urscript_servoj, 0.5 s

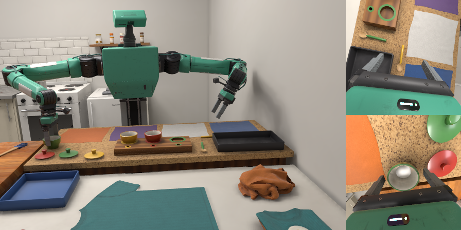R joints 75 77 -91 119 -100 78 -42, 457 -407 44, 0 0 -100, 100 -9 0, 110. L joints 54 79 -56 105 112 -80 105, 492 406 130, -4 -50 -86, -100 10 -1, 110. Torso joints 660. Base. Camera 1919 -21 503, -96 14 -25, 15 99 -3
servoj([1.3108, 1.3505, -1.5830, 2.0703, -1.7525, 1.3629, -0.7373]) # right
rq_move(0) # right
servoj([0.9390, 1.3820, -0.9798, 1.8255, 1.9600, -1.4030, 1.8368]) # left
rq_move(0) # left
set_torso([0.660])
set_base([0.000, 0.000, 0.0000])

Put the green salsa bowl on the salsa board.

servoj([1.3114, 1.3487, -1.5826, 2.0704, -1.7517, 1.3649, -0.7357]) # right
rq_move(23) # right
set_base([0.000, 0.000, 0.0003])
